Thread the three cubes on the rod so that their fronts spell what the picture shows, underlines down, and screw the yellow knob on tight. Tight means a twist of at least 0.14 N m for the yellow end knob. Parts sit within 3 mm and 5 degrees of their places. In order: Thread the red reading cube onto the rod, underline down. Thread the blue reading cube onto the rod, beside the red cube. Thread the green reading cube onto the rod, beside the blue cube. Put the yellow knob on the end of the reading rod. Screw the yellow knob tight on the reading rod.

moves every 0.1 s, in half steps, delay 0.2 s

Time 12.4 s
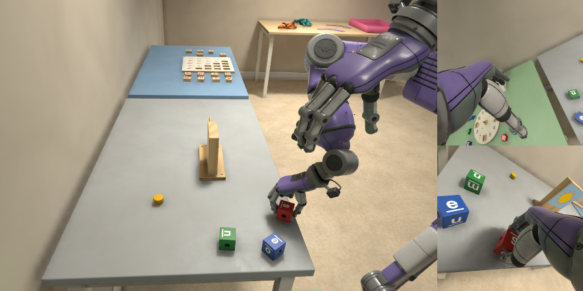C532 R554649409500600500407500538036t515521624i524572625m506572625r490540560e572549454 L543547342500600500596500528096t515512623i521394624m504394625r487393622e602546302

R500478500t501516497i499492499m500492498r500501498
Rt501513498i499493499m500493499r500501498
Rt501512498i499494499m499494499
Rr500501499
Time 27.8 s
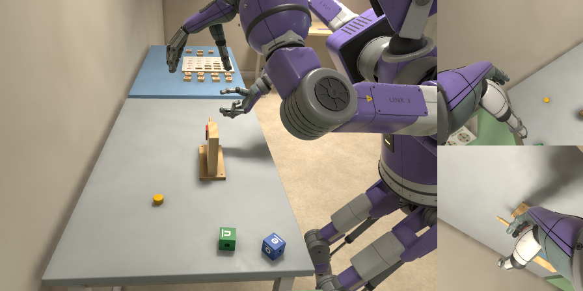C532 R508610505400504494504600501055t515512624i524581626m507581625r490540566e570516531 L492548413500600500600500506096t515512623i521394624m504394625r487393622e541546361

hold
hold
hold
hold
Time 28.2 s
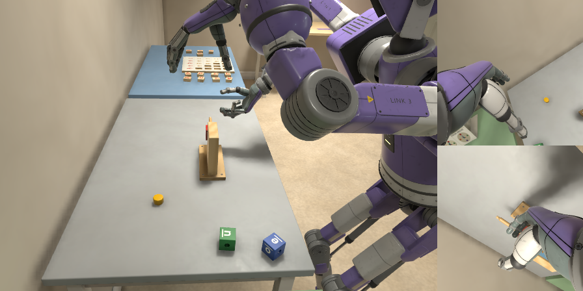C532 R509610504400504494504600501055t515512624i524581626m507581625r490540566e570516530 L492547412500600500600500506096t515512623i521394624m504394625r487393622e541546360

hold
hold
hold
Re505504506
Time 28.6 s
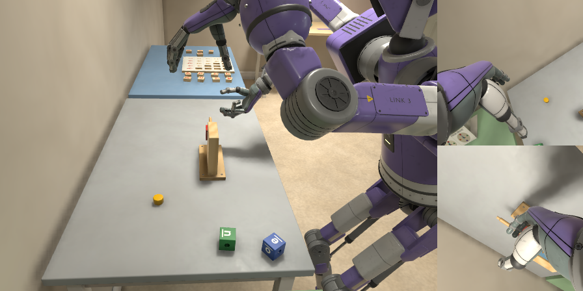C532 R509610504400504494504600501055t515512624i524581626m507581625r490540566e570516530 L492547412500600500600500506096t515512623i521394624m504394625r487393622e541546360

Re522516525
Re540530542
Re547538547
Re546542544
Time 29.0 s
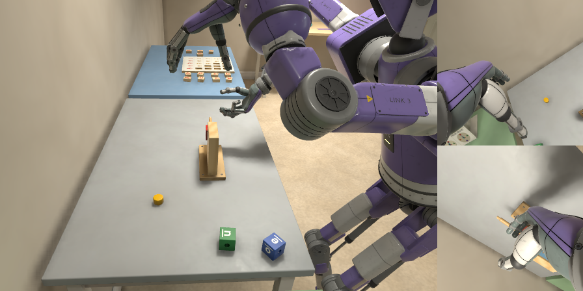C532 R509610504400504494504600501055t515512624i524581626m507581625r490540566e574519535 L492547412500600500600500506096t515512623i521394624m504394625r487393622e541546360

Rt500499500i500501500m500501500e543540539
R501504497493502499500
R504510495485506497500
R509520491471510492500i500501500
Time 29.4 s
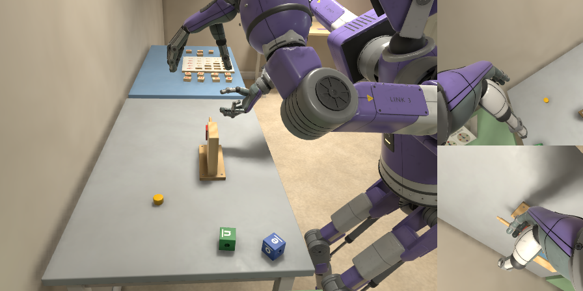C532 R509610504400504494504600499056t515511624i524582626m507582625r490540566e583527542 L492548412500600500600500506096t515512623i521394624m504394625r487393622e541546360

R511528487458514488500
R512532485448516487500
R513532482445518486500
R513534477442520485500
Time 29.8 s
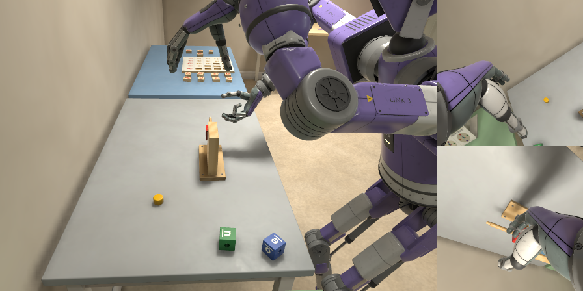C532 R511615502401511502510595472056t515511624i524583626m507582625r490540566e588534547 L492547412500600500600500506096t515512623i521394624m504394625r487393622e541546360

R512534471445520486500
R512536467445520486500
R512536462447520485500
R510534459447522485500
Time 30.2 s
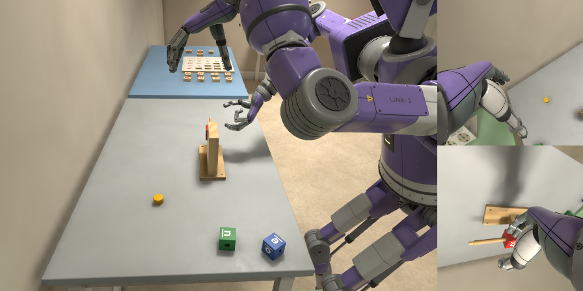C532 R513623497403524509512575435057t515511624i524583626m507582625r490540566e596547550 L492547412500600500600500506096t515512623i521394624m504394625r487393622e541546360

R511532456449524484500
R509528443448524482500
R509530439449524477500
R506528434452524473500
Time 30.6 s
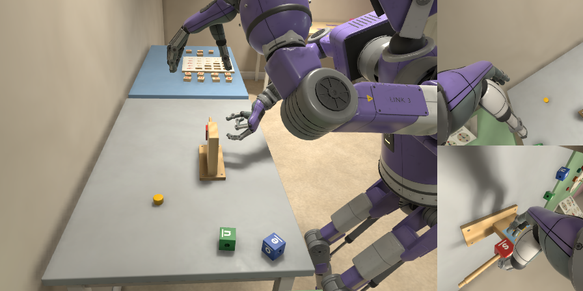C532 R516630487409539514505544410057t515511624i524583626m507582625r490540566e605570550 L492547412500600500600500506096t515512623i521394624m504394625r487393622e541546360

R507526431454524472500
R507524427455524470500
R508522424456524467500
R508518417457524461500
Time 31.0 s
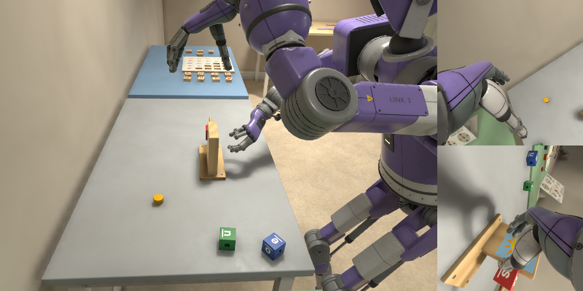C532 R518636473422561512494512401057t515511624i524583626m507582625r490540566e606588543 L492547412500600500600500506096t515512623i521394624m504394625r487393622e541546360

R508514417459522460500
R508510417461520460500
R510510416463520459500
R510508411465520455500
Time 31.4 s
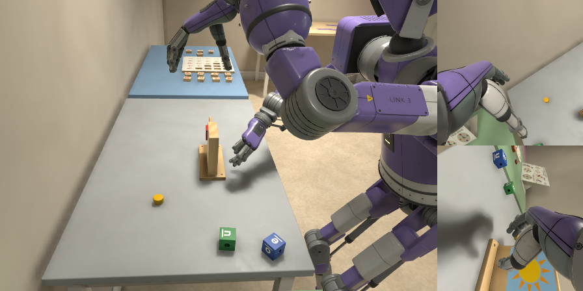C532 R520641456443582502478487403057t515511624i524583626m507582625r490540566e602604532 L492547412500600500600500506096t515512623i521394624m504394625r487393622e541546360

R510506411467518454500
R510504411466518452500
R510502411468518451500
R510500411471516450500
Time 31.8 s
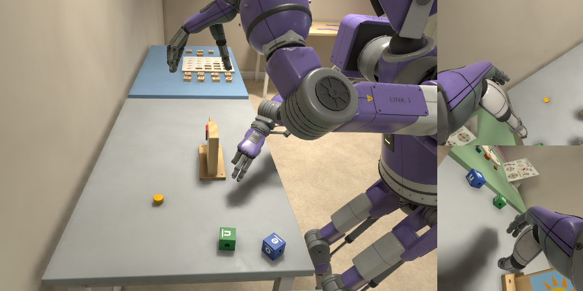C532 R524643437472595486458475413057t515511624i524583626m507582625r490540566e596616517 L492547412500600500600500506096t515512623i521394624m504394625r487393622e541546360

R511500409473516449500
R512498410473516449500
R514498409473516449500
R513496412476516449500
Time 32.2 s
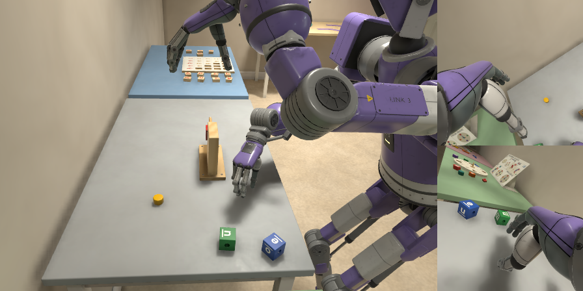C532 R527643417505595468439477424057t515511624i524583626m507582625r490540566e590623501 L492547412500600500600500506096t515512623i521394624m504394625r487393622e541546360

R513496412477516447500
R514498414479514448500e471502445
R515502417481512451500e461492473
R516512435487510466500e469490492
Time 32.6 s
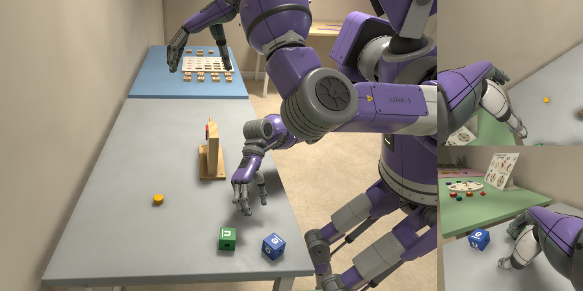C532 R531641398535580451425492434057t515511624i524583626m507582625r490540566e586625486 L492547412500600500600500506096t515512623i521394624m504394625r487393622e541546360

R516520458e485494501
R512516480498502496500e496498505
hold
R500502500
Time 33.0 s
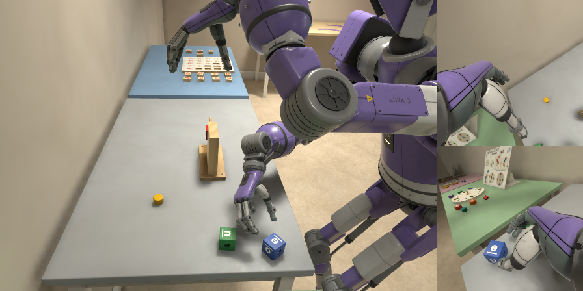C532 R535644388544571445422500438057t515511624i524583626m507582625r490540566e581624485 L492547412500600500600500506096t515512623i521394624m504394625r487393622e541546360

hold
R500502500
R503506496
R507512492
R512524485499500503500
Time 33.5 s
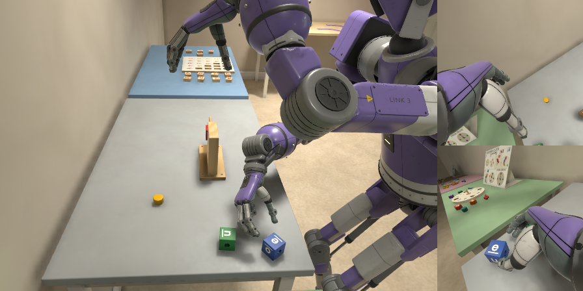C532 R535645388544571445422500438057t515511624i524583626m507582625r490540566e581624484 L492547412500600500600500506096t515512623i521394624m504394625r487393622e541546360

R517532477e508504494
R520536474e499500498
R518534475e500500496
R517528480
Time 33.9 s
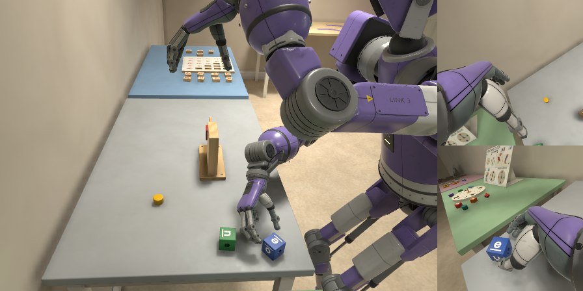C532 R538649384544571445422499438057t515511624i524583626m507582625r490540566e583625483 L492547412500600500600500506096t515512623i521394624m504394625r487393622e541546360

R512518485
hold
hold
R500500500
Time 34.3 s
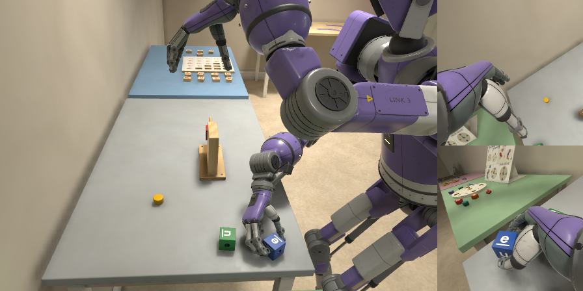C532 R540654380543571444422499438057t515511624i524583626m507582625r490540566e584625482 L492547412500600500600500506096t515512623i521394624m504394625r487393622e541546360

Rt500505500i500495500m500495500
Rt500511500i500490500m500489500
Rt500504500i500499500m500498500
Rt501514498i499494499m499494498r500500498
Rt500501500i500495500m500496500r500500501
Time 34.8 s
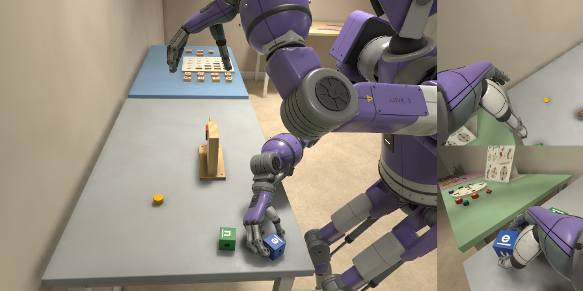C532 R541655380543571444422499438043t515517624i524576626m507575625r490540566e584625482 L492547412500600500600500506096t515512623i521394624m504394625r487393622e541546360

Rt500503500i500495500r500500501
Rt500505500m500498500r500500501
Rt501521495i499494498m499494497r500500497
Rt503533490i498487497m499488495
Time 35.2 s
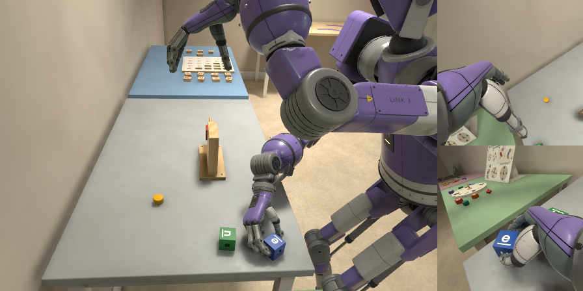C532 R541655380543571444422499438039t515519624i524574626m507573626r490540566e584625482 L492547412500600500600500506096t515512623i521394624m504394625r487393622e541546360

Ri498486496m499486495r500500497
R500496500t503532489i498482496m500483495r500500497
R500486500t503531490
R500470500t503530490i499484496m500484495r500500497
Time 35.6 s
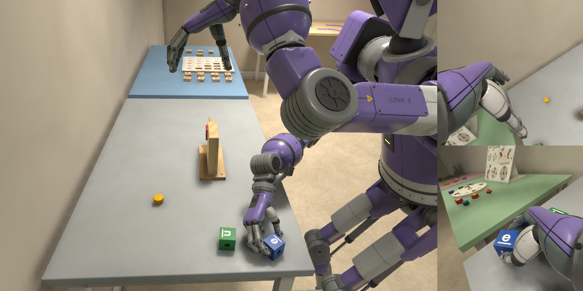C532 R541654380543571444422499438036t515523624i523574625m506574625r490540563e584625482 L492547412500600500600500506096t515512623i521394624m504394625r487393622e541546360

R500454500t502527492i499486497m499486496r500500497
R498452501t502524494i499488498m499489497
R498460501t502521494i499490498m500490497r500501497e483492507
R500476500t502519495i499491498m500491497e482492509
